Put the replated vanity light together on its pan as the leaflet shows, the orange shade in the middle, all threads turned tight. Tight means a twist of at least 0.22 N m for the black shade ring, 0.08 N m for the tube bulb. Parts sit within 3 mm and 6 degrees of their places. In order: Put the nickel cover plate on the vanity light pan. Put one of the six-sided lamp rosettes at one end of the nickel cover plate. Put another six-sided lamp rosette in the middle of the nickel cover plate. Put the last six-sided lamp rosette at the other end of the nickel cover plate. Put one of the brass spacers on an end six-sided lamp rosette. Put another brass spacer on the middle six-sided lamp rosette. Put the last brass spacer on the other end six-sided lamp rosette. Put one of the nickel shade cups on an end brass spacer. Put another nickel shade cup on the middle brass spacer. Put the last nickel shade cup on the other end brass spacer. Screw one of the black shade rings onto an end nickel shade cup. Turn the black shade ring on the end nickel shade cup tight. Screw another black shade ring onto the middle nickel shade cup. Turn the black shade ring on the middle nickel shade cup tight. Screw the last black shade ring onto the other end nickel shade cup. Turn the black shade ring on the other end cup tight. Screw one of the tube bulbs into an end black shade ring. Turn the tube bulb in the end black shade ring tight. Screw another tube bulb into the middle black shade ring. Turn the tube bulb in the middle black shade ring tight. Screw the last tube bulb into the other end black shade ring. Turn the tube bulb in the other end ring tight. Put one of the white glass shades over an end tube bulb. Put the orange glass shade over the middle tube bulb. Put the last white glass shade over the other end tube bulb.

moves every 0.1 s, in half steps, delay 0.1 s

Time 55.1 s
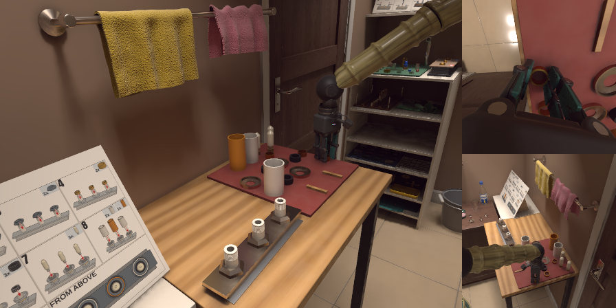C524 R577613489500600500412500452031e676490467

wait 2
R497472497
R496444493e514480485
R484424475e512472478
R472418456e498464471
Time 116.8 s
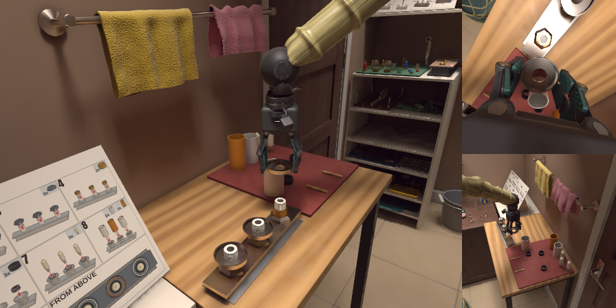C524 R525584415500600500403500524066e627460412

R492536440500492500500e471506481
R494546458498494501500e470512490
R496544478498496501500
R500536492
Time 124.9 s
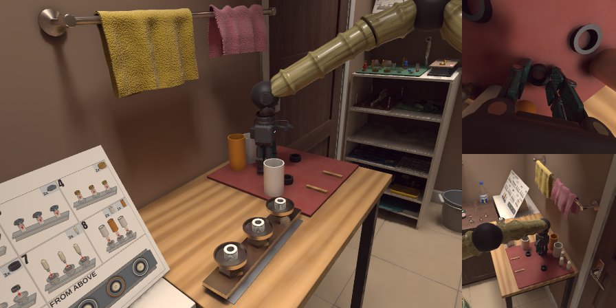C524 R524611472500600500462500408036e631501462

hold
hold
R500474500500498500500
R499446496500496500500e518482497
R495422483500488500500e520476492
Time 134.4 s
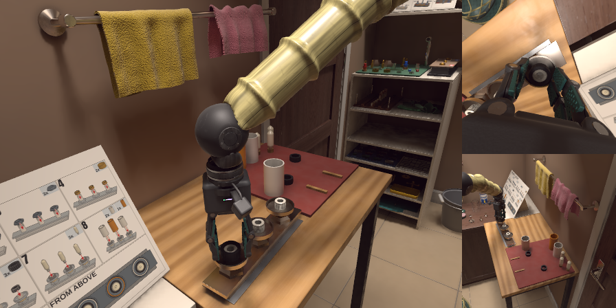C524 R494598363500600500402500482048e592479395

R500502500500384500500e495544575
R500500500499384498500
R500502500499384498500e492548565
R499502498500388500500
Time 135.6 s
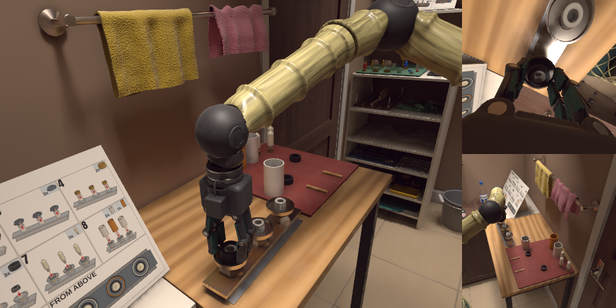C524 R494598363500600500593500463048e588509431

R501500498499394498500e494542523
R499500498500394500500
R500502500500394500500e495538518
R500500500500394500500
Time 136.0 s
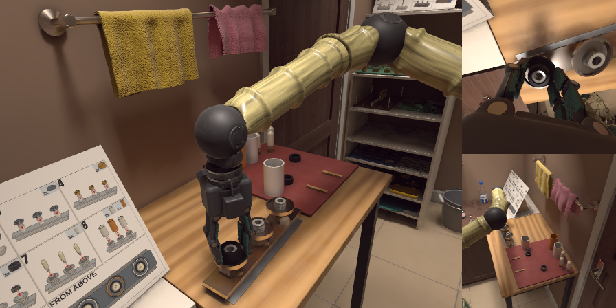C524 R494598363500600500591500542048e587517436

R499502498500396500500e494536516
R499500498500400500500
R501502498499412498500e494528508
R502500499499430498478
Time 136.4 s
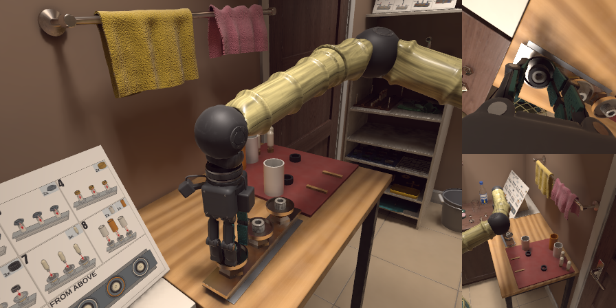C524 R493598363500600500533500594048e586524439

R500500500500458500500
R500498500501484502500
hold
hold
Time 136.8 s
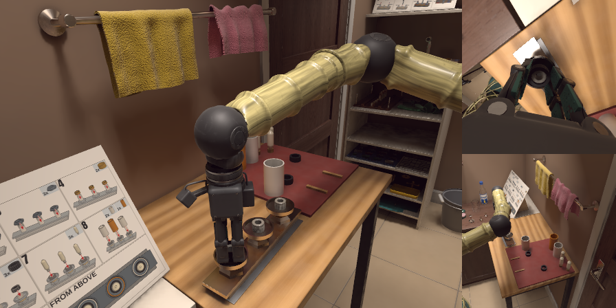C524 R494599363500600500499500600036e586527440

hold
R500500500500524500500e500500500
R500500500500550500500
R500500500500574500500e502480491
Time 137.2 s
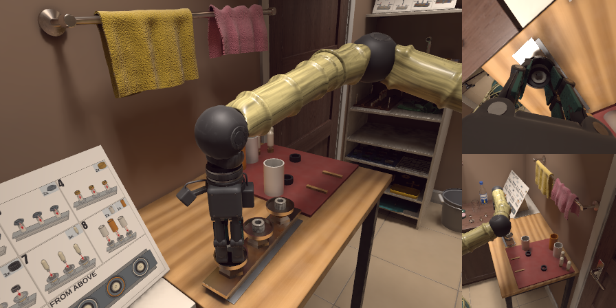C524 R494599363500600500511500599036e586527440

R500500500500592500500e503474489
R500498500500602500500e502470487
R500498500500604500500
R500498500500606500500e506464484
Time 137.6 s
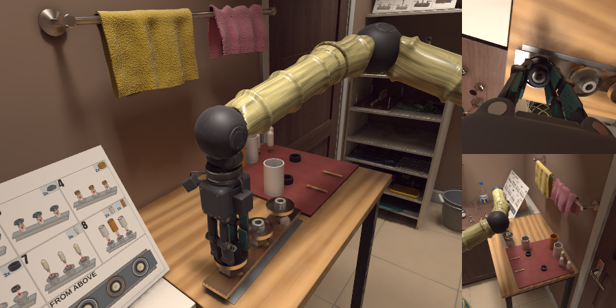C524 R494599363500600500573500568036e586522438

R500498500500606500500e506466484
R500498500502606499500e504464480
R501498502502606499500
R501498502501606502500e508460477
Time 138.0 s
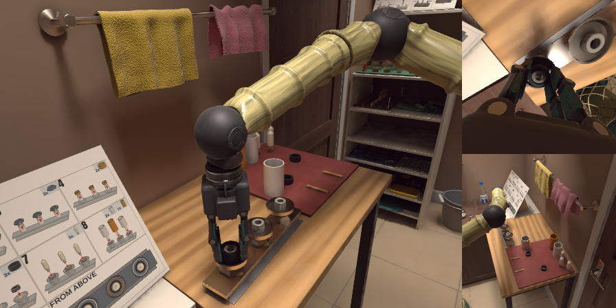C524 R494599363500600499600500494036e587514434

R501498502502606501500
R501498502502606499500e505456469
R501498502502608499500
R501498502502610499500e507452462
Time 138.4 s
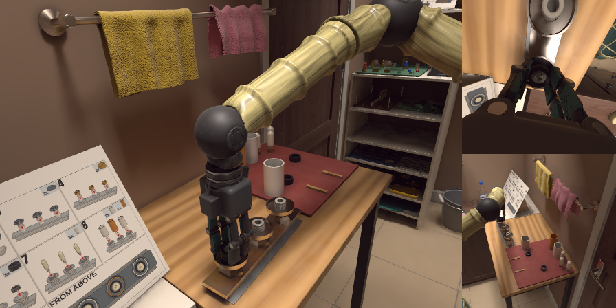C524 R494599363500600499564499423036e588505428

R501496502502612499500
R501496502502612499500e507452454
R502496501502612499500
R502496501502614499500e507452441
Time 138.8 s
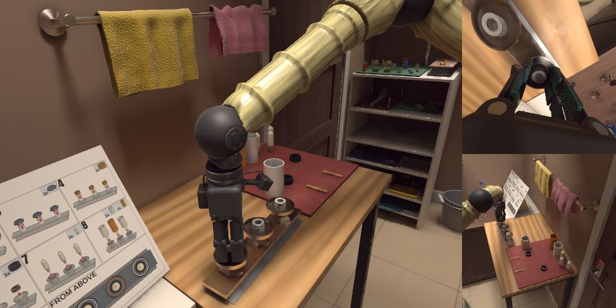C524 R494599363500600499484499401036e590495419

R502496501502616499500
R501496502502616499500e507454431
R500496500502616499500
R500494500502616499500e506458423
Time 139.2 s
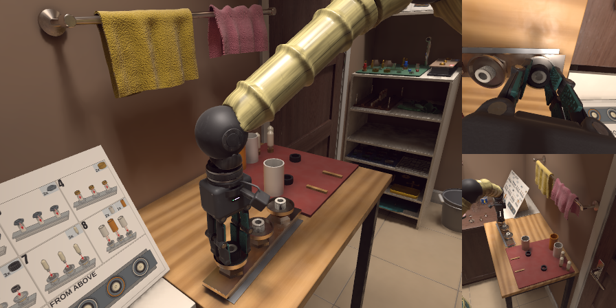C524 R494599363500600499413500450036e591485406

R502494499502596499500
R502494501502572499500
R502494501502544499500
hold
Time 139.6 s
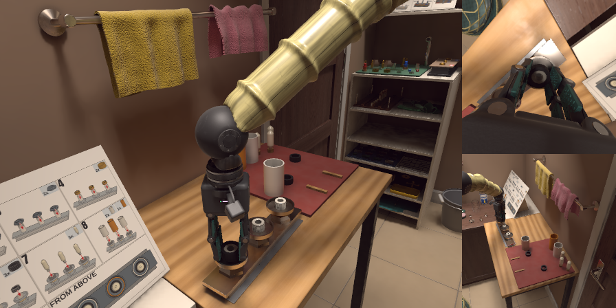C524 R494600363500600500401500514036e592478391

R500494500
hold
R502494499500498500512
R502494499500482500500e501504518
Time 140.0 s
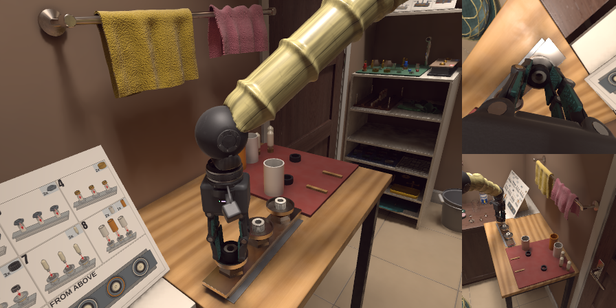C524 R494599363500600500401500517037e592477390

R502498499502460499500
R500502500501430498500e496524549
R499502498499402498500
R500502500500388500500e495540575
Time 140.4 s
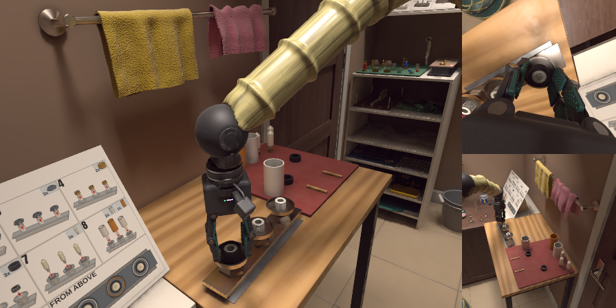C524 R494599363500600500403500476048e592480396

R500502500500384500500
R499502498500384500500e493546569
R499500498499384498500
R501500502499386498500e493550559
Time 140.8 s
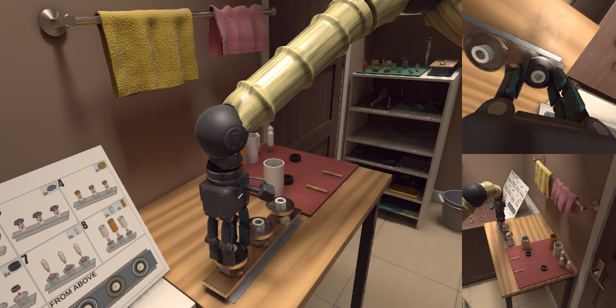C524 R494599363500600500457500410048e591489412

R500502500500388500500
R499502498500388500500e493548548
R499500498500390500500
R500502500500392500500e494546537
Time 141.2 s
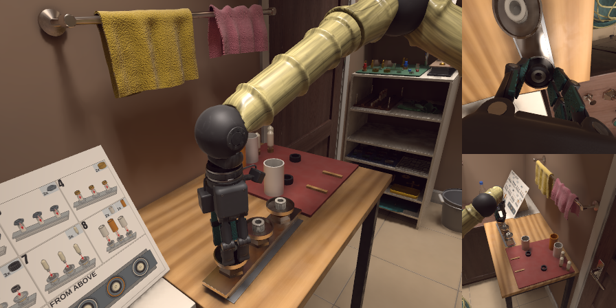C524 R494599363500600500542500409048e589499424

R502500499500394500500
R501500498499394498500e493546531
R499500498499394498500
R498502501500394500500e493542525
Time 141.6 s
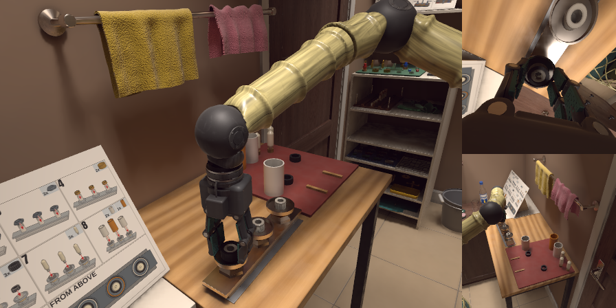C524 R494599363500600500595500468048e588509431

R499500498500394500500
R501500498500394500500e496538520
R499502498500396500500
R500502500500400500500e494536516
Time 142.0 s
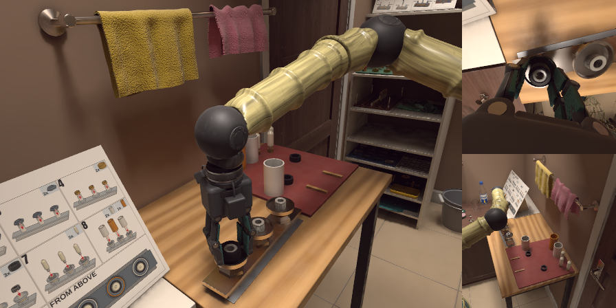C524 R494599363500600500588500547048e587518436

R500500500500400500500
R500500500500400500500e495532512
R499500498500406500500
R500500500499424498500e496524507
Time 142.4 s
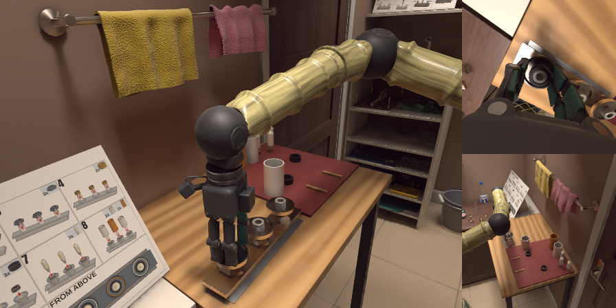C524 R494599363500600500531500595048e586525439

R500500500500448500478
R500500500500476500500
hold
hold
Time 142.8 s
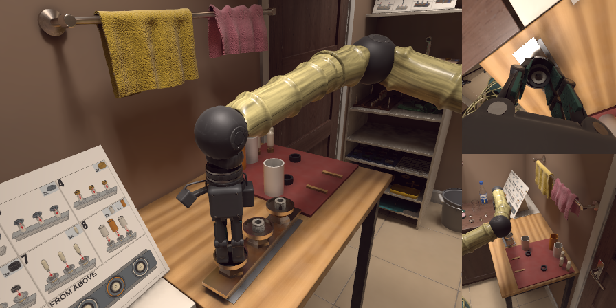C524 R494599363500600500499500600037e585528440

R501500498500500500500
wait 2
R501500498500524500500e499498498
R501500498500550500500
R501500498500576500500e502480491
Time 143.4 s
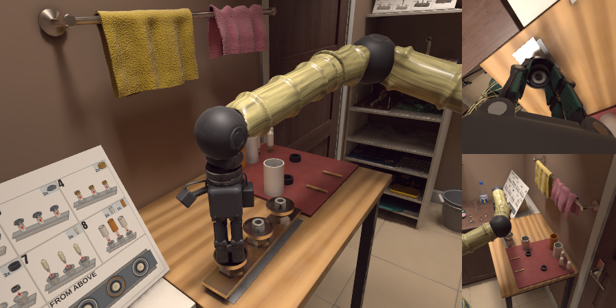C524 R494599363500600500506500600036e585528440

R501500498500594500500
R501500498500600500500e502470487
R501500498500602500500e502472487
R501498498500604500500e504468484
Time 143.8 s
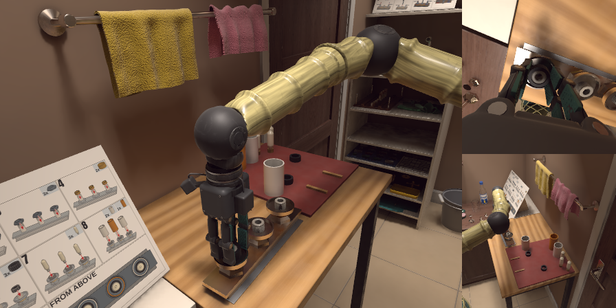C524 R494599363500600500565500576036e586522438

R501498498502606499500
R501498498500606500500e504462480
R501498498501606502500e505466482
R500498500500606500500
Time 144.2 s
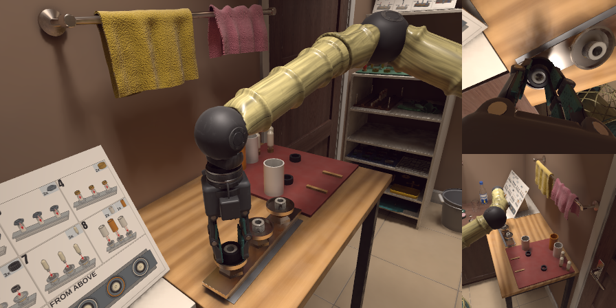C524 R494599363500600500600500505036e587515434

R500498500500604500500e505458474
R500498500502606499500e506458471
R500498500502608499500
R500498500502610499500e506454463
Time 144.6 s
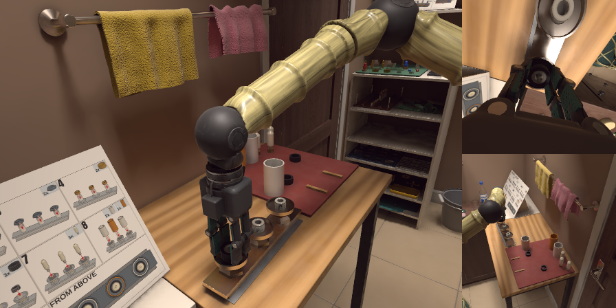C524 R494599363500600499573500432036e588506429

R500498500502610499500
R500496500502610499500e507452454
R500496500502612499500
R500496500502614499500e507452446
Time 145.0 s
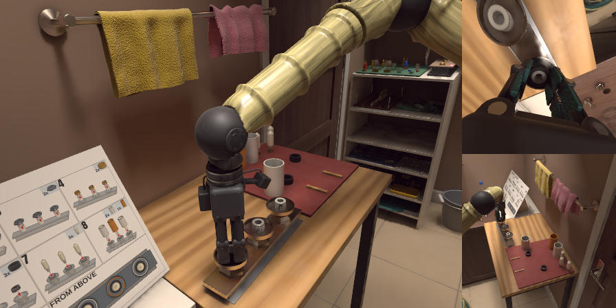C524 R494599363500600499497499400036e590496420

R502496499502616499500
R502496501502618499500e507452433
R502496501502616499500
R502496501502616499500e506456423
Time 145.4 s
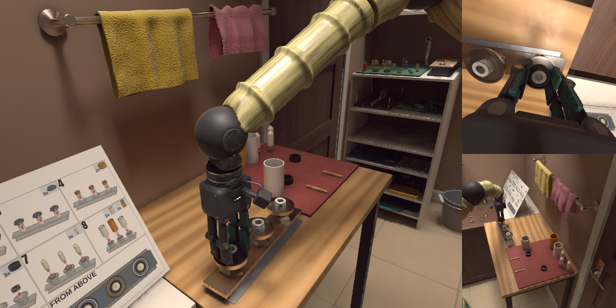C524 R494600363500600499421499439036e591486408

R502494501502600499500
R502494501502576499500e504474444
R502494501502546499500
R500494500502518499500
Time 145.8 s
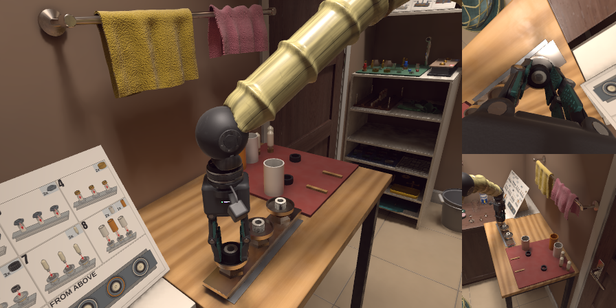C524 R494600363500600499400500509036e592479394

hold
hold
R502494499502460499511e500510529
R502494499502418499500
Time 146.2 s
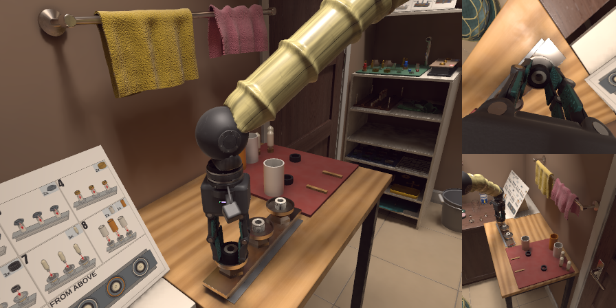C524 R494600363500600499402500517036e592478392

R501496502500396500500e495532568
R500502500499386498500e493542575
R499504498501384498500e492548571
R499502498500384500500
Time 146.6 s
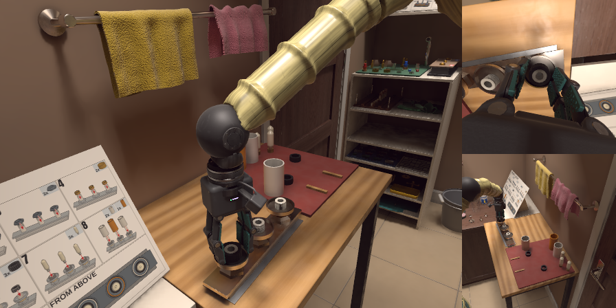C524 R494599363500600500415500447047e591484406

R500500500500386500500e495546560
R500500500500388500500
R500502500499390498500e492548550
R501502498499390498500
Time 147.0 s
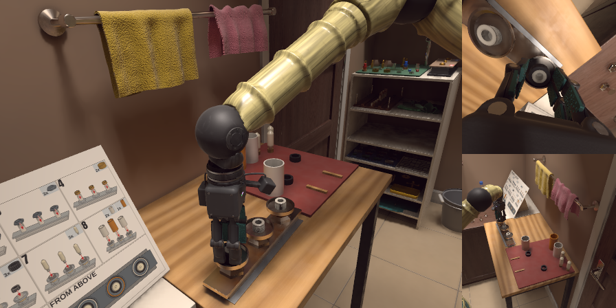C524 R494599363500600500487500401047e590495419

R500502500500392500500e494548542
R499500498500394500500
R499500498500396500500e495544533
R499500498500394500500
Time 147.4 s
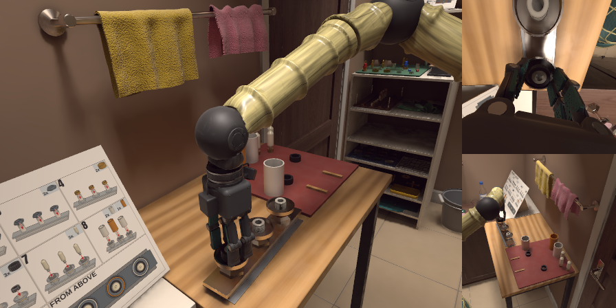C524 R494599363500600500565500424047e589505428

R500502500500394500500e493542527
R500500500500394500500
R500502500499394498500e494542523
R499500498500394500500
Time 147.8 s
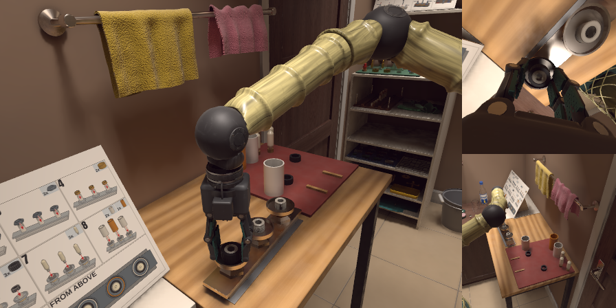C524 R494599363500600500600500495047e587514434

R499502498500394500500e495538518
R500500500500396500500
R500500500500400500500e494536514
R501500498500402500500
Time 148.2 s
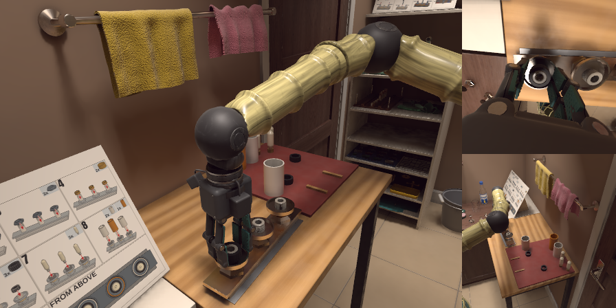C524 R494599363500600500573500569047e586522438

R499502498500406500478e494528508
R500500500500434500500
R500500500500472500500
hold
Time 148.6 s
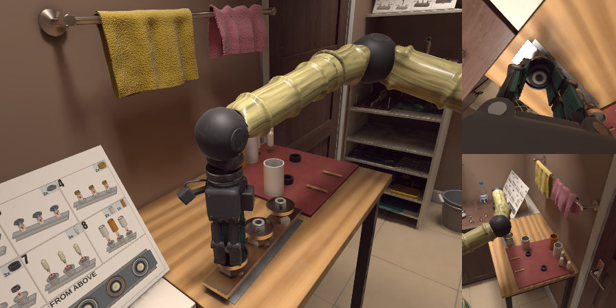C524 R494599363500600500516500599036e585528440

hold
R500498500500526500500e499496496
R500498500500560500500
R502498499500582500500e502478491
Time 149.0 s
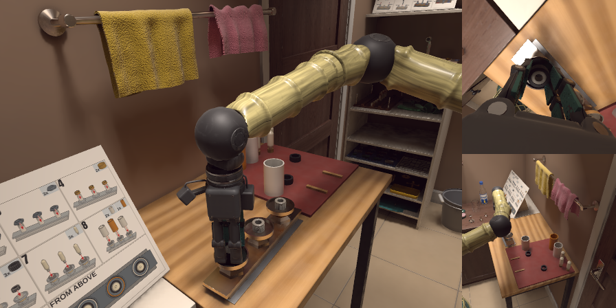C524 R494599363500600500521500598036e586527440

R502498499500594500500
R502498499500600500500e504468486
R501498498500604500500e504468484
R499498498500606500500e503466482
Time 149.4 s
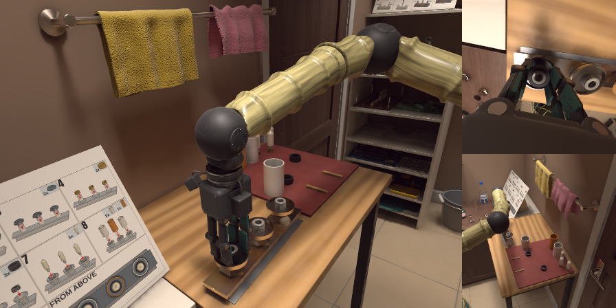C524 R494599363500600500579500561036e586521438

R499498498500604500500
R499498498502606499500e504464480
R500498500502606499500
R500498500500606500500e507458475
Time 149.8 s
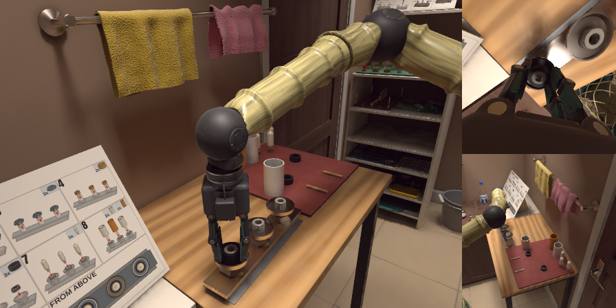C524 R494599363500600500599500485036e587514434

R500498500501606502500e506458471
R500496500502606501500
R500496500502606499500e506454465
R500496500502608499500
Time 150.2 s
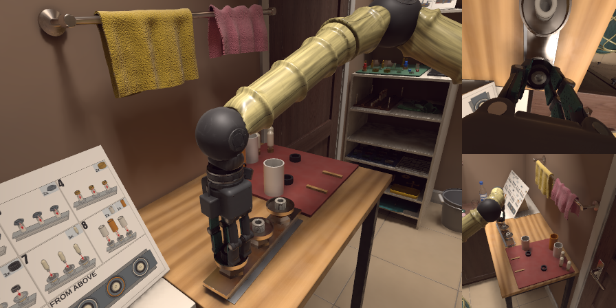C524 R494600363500600499557499418036e589504427

R500496500502610501500e506452457
R500496500502610501500
R500496500502612501500e507452448
R500496500502614499500
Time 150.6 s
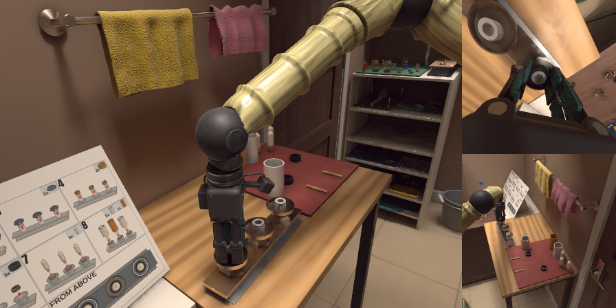C524 R494600363500600499477499403036e590495418

R501496502502610499500
R501494502502596501500e506458444
R501494502502578501500
R501494502502562499500
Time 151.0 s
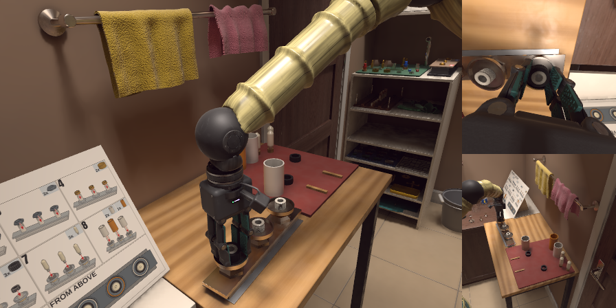C524 R494600363500600499413500450036e591485407

R502494501502554499500
R502494499502552499500e504482465
R502494501502542499500
R502494501500522500500
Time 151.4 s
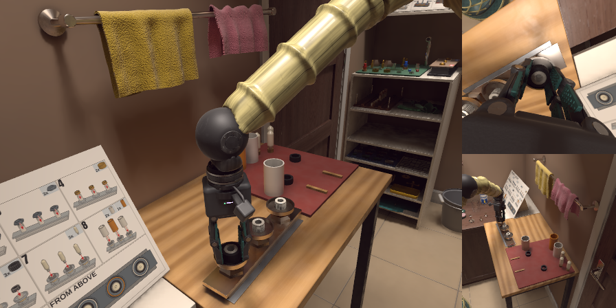C524 R494600363500600500400500492036e591481398

R502494499
hold
hold
R502494499500514500500
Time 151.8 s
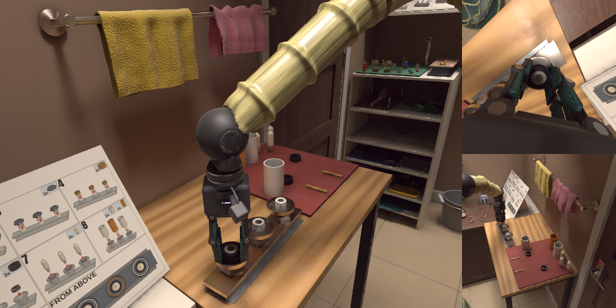C524 R494600363500600500400500502036e592480396

R502494499500528500500
R502494499502532499500
R502494499502532499500
R501494498500522500500
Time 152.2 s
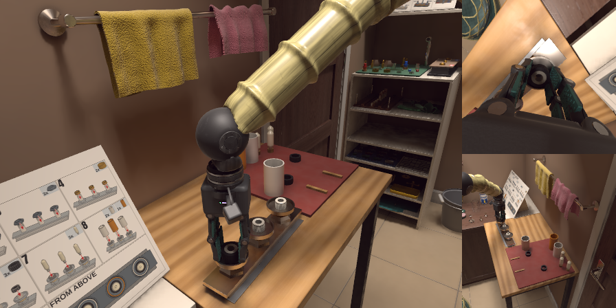C524 R494600363500600500402500519036e592478393

hold
hold
R502494499500502500515
hold
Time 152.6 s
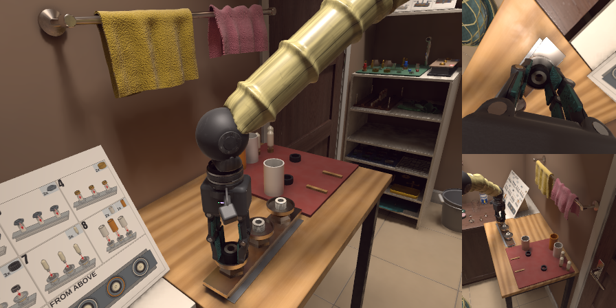C524 R494600363500600500403500525036e592478390

hold
hold
hold
hold
